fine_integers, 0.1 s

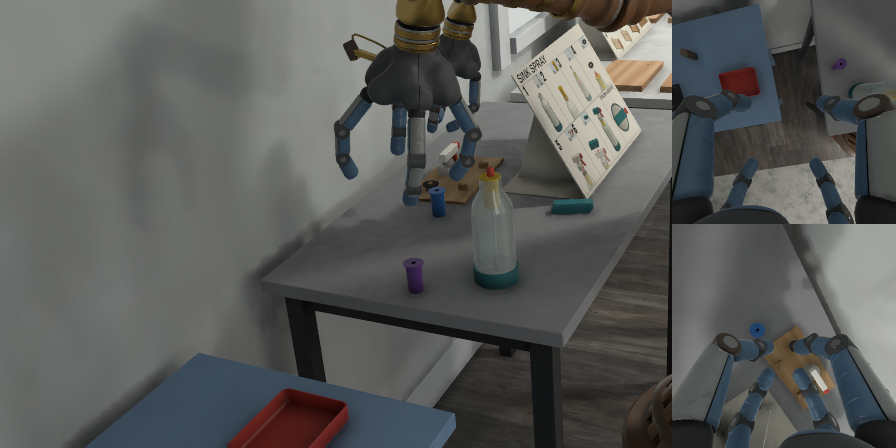R 608 -279 192, 30 -5 -95, -31 -95 -5, 47, tips 0 -33 179, 33 0 179, 0 33 178, -33 0 178. L 734 338 336, 17 -12 -98, -1 -99 12, 128, tips 0 74 179, 74 0 179, 0 -74 179, -73 0 179. Base. Camera 832 1551 809, 1 -91 -41, -99 5 -13
60806,-27947,19151,-30619,4993,-4908,4654,0,-3315,17876,3275,-15,17856,-19,3300,17850,-3329,32,17836,73358,33803,33604,30121,14,2590,12783,0,7391,17895,7352,-1,17894,-2,-7352,17894,-7349,2,17894,0,0,0

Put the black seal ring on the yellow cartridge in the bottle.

61435,-30379,17425,-30539,6804,-2958,4674,0,-3391,17857,3279,-15,17851,-19,3370,17858,-3325,41,17840,73339,33826,33610,30114,14,2586,12803,0,7331,17868,7415,-1,17894,-1,-7415,17895,-7417,2,17894,7,-2,-1
